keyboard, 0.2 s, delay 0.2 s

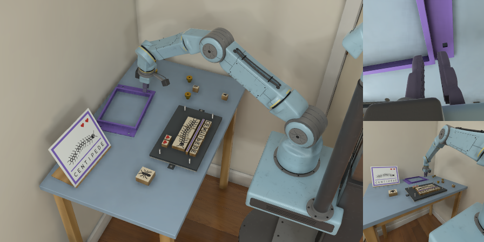R -152 1280 1431, -11 99 4, 27 0 96, 17. Base. Camera 1331, 0 72 70, 100 0 0

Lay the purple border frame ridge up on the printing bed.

> a21 f7 w7
